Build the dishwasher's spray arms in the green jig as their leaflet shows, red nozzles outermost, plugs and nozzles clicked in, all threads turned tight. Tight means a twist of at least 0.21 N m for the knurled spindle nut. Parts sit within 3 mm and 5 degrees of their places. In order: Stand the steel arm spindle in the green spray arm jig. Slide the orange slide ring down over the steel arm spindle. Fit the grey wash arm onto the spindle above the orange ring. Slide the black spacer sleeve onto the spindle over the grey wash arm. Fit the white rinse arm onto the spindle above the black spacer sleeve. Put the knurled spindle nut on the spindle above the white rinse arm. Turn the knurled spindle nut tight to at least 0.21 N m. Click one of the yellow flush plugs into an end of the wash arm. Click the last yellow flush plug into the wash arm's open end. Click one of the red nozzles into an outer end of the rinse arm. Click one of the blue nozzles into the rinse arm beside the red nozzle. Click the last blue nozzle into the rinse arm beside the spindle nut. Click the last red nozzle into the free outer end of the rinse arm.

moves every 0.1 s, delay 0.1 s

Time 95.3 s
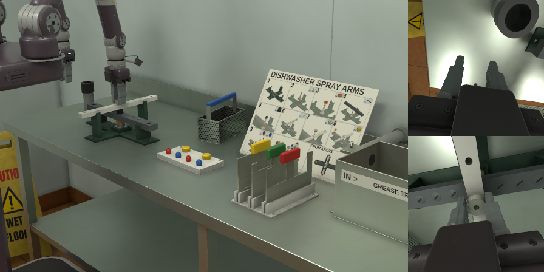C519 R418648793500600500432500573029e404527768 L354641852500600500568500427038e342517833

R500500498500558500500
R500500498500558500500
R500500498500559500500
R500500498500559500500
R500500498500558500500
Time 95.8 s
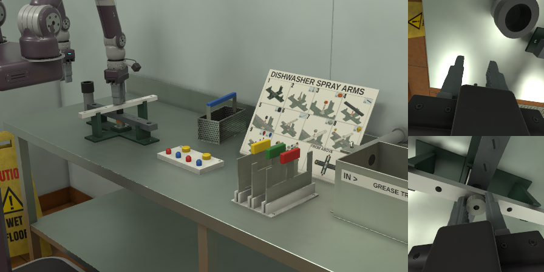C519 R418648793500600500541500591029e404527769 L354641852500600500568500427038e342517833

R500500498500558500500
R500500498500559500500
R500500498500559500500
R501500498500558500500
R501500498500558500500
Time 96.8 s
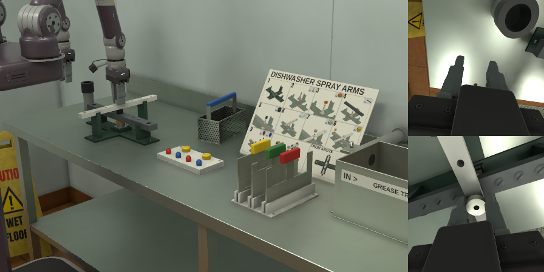C519 R417648793500600500546500411029e404527769 L354641852500600500568500427038e342517833

R500500498499559500500
R500500498499558500500
R500500497500558500500
R500500497500559500500
R500500498500559500500
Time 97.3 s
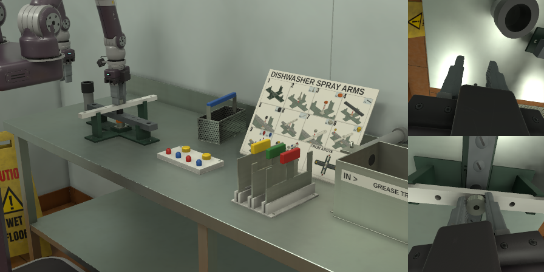C519 R418648793500600500450500414029e404527769 L354641852500600500568500427038e342517833

R500500498500558500500
R500500498500558500500
R500500498500559499500
R500500498500550499500
R501500498500526500500
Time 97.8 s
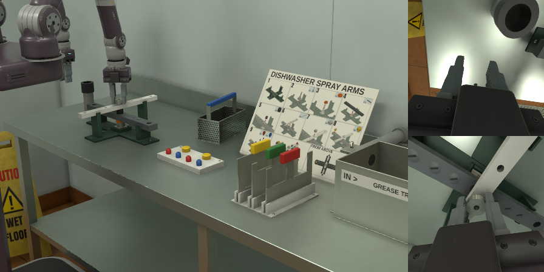C519 R417648793500600500402500518029e404527769 L354641852500600500568500427038e342517833

hold
hold
R500499499500500500500
hold
hold
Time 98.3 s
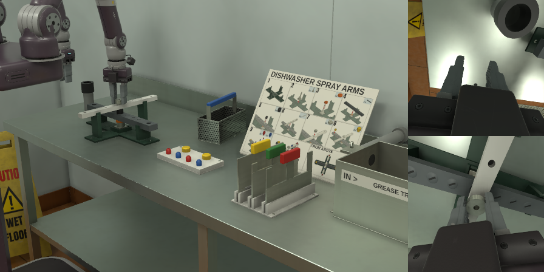C519 R418648793499600500405499531029e404527769 L354641852500600500568500427038e342517833

hold
R500499498500500500510
R500499498500500500509
hold
R500500499500484499500
R499500499500460498500
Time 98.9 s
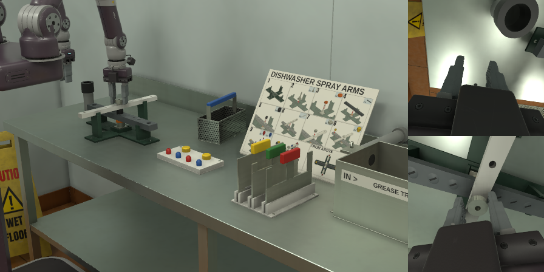C519 R418648793499600500405499531038e404527769 L354641852500600500568500427038e342517833

R499499499500446499500
R500499499500442500500
R500499499500442500500
R500499499500442500500
R500499499500442500500
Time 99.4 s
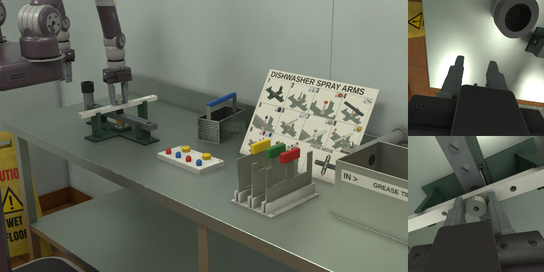C519 R418648793500600500420500441038e403527769 L354641852500600500568500427038e342517833

R500500499500442500500
R500500499500442500500
R500499499500442500500
R499499499500442500500
R499499499500442500500
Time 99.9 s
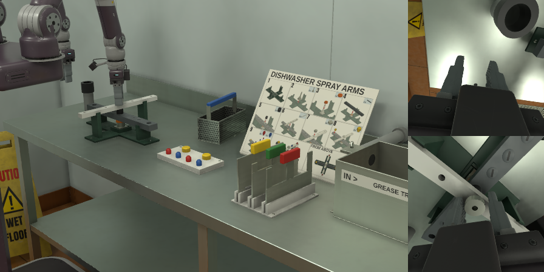C519 R418648793500600500518500402038e404527769 L354641852500600500568500427038e342517833

R500499499500442500500
R500499499500442500500
R500500499500442500500
R500500498500442500500
R499499498500442499500
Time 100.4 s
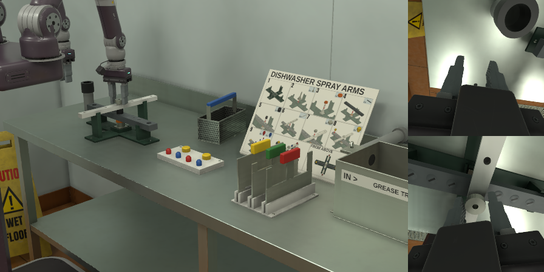C519 R418648793500600500596500473038e404528769 L354641852500600500568500427038e342517833

R499499499500442499500
R500499499500442500500
R500499499500442500500
R500499499500442499500
R500499499500442499500
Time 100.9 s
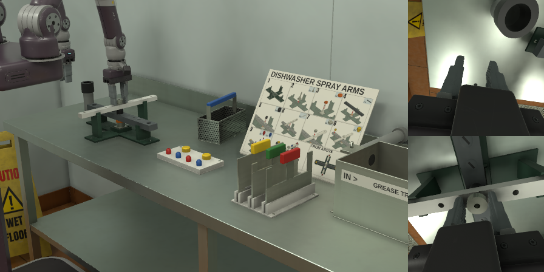C519 R417648792500600500566500575038e404527769 L354641852500600500568500427038e342517833

R500499499500442500500
R500499499500442500500
R500500499500442500500
R499500499500442500462
R499499499500458500500
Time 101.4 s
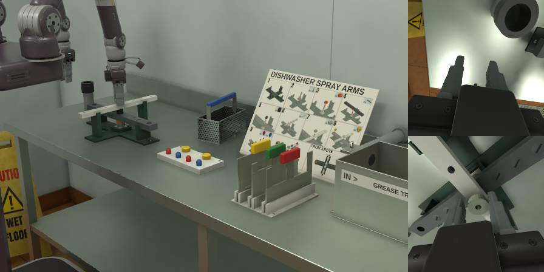C519 R418648793500600500462500592038e404528769 L354641852500600500568500427038e342517833

R499499498500481500500
R500499498
hold
R500499498500516500500
R500499498500540500500
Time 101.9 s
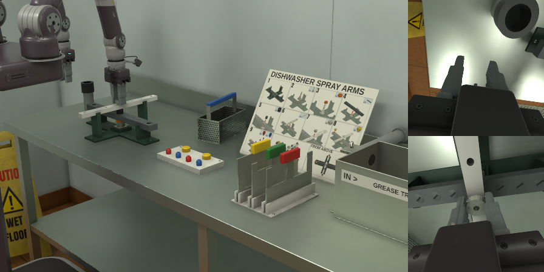C519 R417648793500600500429500571029e404528769 L354641852500600500568500427038e342517833

R500499498500555500500
R500499498500559500500
R500499498500559500500
R500499498500559500500
R500499498500559500500
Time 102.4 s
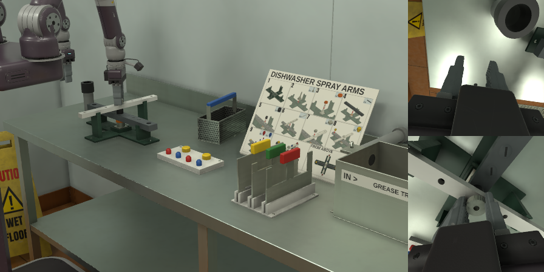C519 R417648793500600500517500599029e404528769 L354641852500600500568500427038e342517833

R500499498500559500500
R500499498500559500500
R500499498500559500500
R501499498500559500500
R501499498500559500500
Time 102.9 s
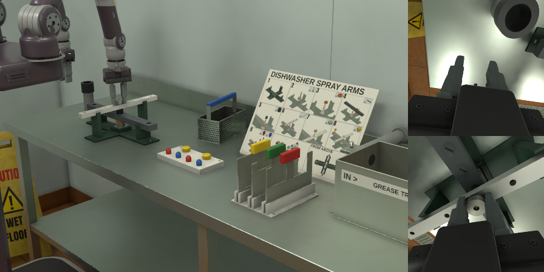C519 R417648793500600500596500528029e404528769 L354641852500600500568500427038e342517833

R500500498500559500500
R500500498500559500500
R500500498499559500500
R501500498499560500500
R501499498500559500500
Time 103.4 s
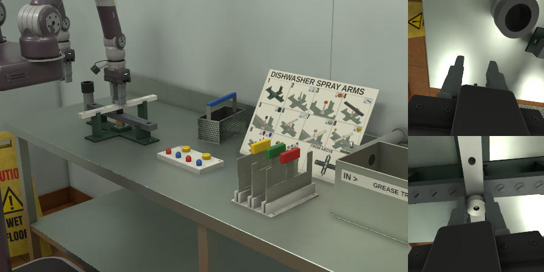C519 R417649793500600500575501434029e404528769 L354641852500600500568500427038e342517833

R500499497500559499500
R500499498499559499500
R500499498500559500500
R500499498500559500500
R500499498500559500500
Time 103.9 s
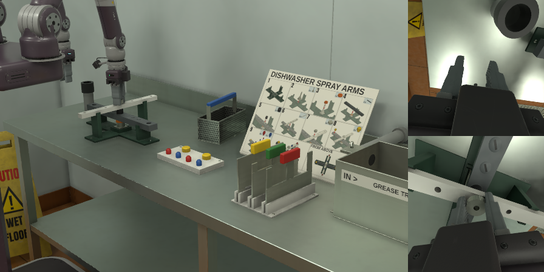C519 R417649793500600500462500408029e404528769 L354641852500600500568500427038e342517833

R500499498500558500500
R500499498500558500500
R500499498500558500500
R500499498500558500500
R500499498500543500500
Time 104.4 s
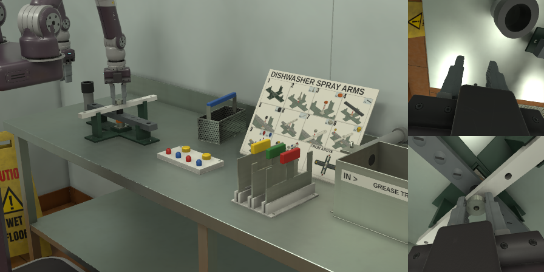C519 R417649793500600500400500494029e404528769 L354641852500600500568500427038e342517833

R500499498499519499500
R500499498499505499500
hold
R501499498500499500510
R501499498500499500509
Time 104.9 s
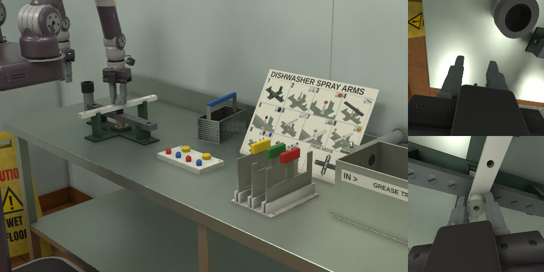C519 R417649793500600500406500534029e404528769 L354641852500600500568500427038e342517833

R500499499
R499499499500485499500
R500500499500463499500
R500500500500451500500
R500499500500447500500
